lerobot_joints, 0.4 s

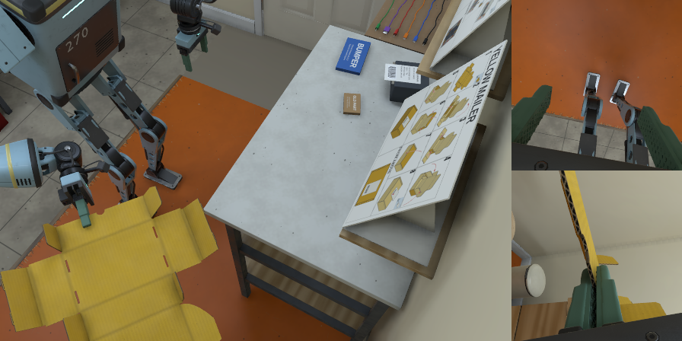R joints 41 74 -59 126 -30 -87 14, 462 -473 972, 81 -59 -9, 11 0 99, 3. L joints 106 45 -95 129 84 -86 86, 360 166 951, -1 0 -100, 4 -100 0, 88. Torso joints 464. Base. Camera 1108 -653 1951, -30 45 -84, 87 50 -4
{"right_j1.pos": 41.5, "right_j2.pos": 74.2, "right_j3.pos": -59.1, "right_j4.pos": 126.4, "right_j5.pos": -30.3, "right_j6.pos": -87.5, "right_j7.pos": 14.3, "right_grip.pos": 2, "left_j1.pos": 106.1, "left_j2.pos": 45.2, "left_j3.pos": -95.2, "left_j4.pos": 128.6, "left_j5.pos": 84.2, "left_j6.pos": -85.6, "left_j7.pos": 86.0, "left_grip.pos": 80, "t1.pos": 463.6, "forward.pos": 0.0, "left.pos": 0.0, "turn_left.pos": 0.0}

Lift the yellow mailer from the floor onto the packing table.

{"right_j1.pos": 43.9, "right_j2.pos": 57.2, "right_j3.pos": -63.5, "right_j4.pos": 115.5, "right_j5.pos": -53.9, "right_j6.pos": -87.3, "right_j7.pos": 14.7, "right_grip.pos": 0, "left_j1.pos": 106.0, "left_j2.pos": 45.2, "left_j3.pos": -95.3, "left_j4.pos": 128.5, "left_j5.pos": 84.1, "left_j6.pos": -85.6, "left_j7.pos": 86.0, "left_grip.pos": 80, "t1.pos": 464.2, "forward.pos": 0.0, "left.pos": 0.1, "turn_left.pos": 0.0}
